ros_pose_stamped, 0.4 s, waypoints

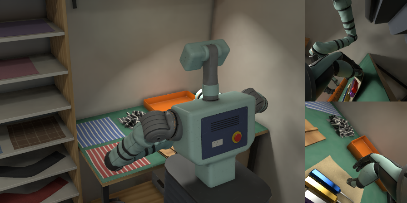R 478 -205 68, 0 0 -100, 100 9 0, 32, tips 13 17 104, 18 61 105, 3 61 105. L 300 -132 41, 12 -64 -76, 4 77 -64, 0, tips 13 -35 106, 19 -42 106, 3 -39 105. Base. Camera -899 811 1013, 78 -44 -44, -49 -87 2
right_pose: {position: {x: 0.4777, y: -0.2050, z: 0.0680}, orientation: {x: -0.675, y: -0.737, z: 0.000, w: 0.001}}
right_gripper: {position: 0.0317}
right_thumb: {thumb_x: 0.0126, thumb_y: 0.0172, thumb_z: 0.1043}
right_index: {index_x: 0.0178, index_y: 0.0615, index_z: 0.1053}
right_middle: {middle_x: 0.0032, middle_y: 0.0614, middle_z: 0.1050}
left_pose: {position: {x: 0.2995, y: -0.1320, z: 0.0414}, orientation: {x: -0.003, y: 0.938, z: -0.342, w: 0.060}}
left_gripper: {position: 0.0000}
left_thumb: {thumb_x: 0.0130, thumb_y: -0.0347, thumb_z: 0.1056}
left_index: {index_x: 0.0186, index_y: -0.0424, index_z: 0.1056}
left_middle: {middle_x: 0.0033, middle_y: -0.0394, middle_z: 0.1050}
base: {forward: 0.0000, left: 0.0000, turn_left: 0.000}

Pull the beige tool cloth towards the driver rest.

right_pose: {position: {x: 0.4773, y: -0.2050, z: 0.0682}, orientation: {x: -0.675, y: -0.737, z: 0.000, w: 0.001}}
right_gripper: {position: 0.0319}
right_thumb: {thumb_x: 0.0126, thumb_y: 0.0170, thumb_z: 0.1044}
right_index: {index_x: 0.0177, index_y: 0.0620, index_z: 0.1052}
right_middle: {middle_x: 0.0033, middle_y: 0.0615, middle_z: 0.1048}
left_pose: {position: {x: 0.2978, y: -0.1326, z: 0.0401}, orientation: {x: 0.001, y: 0.938, z: -0.343, w: 0.055}}
left_thumb: {thumb_x: 0.0166, thumb_y: -0.0650, thumb_z: 0.0906}
left_index: {index_x: 0.0153, index_y: -0.0237, index_z: 0.0963}
left_middle: {middle_x: 0.0040, middle_y: -0.0312, middle_z: 0.1003}
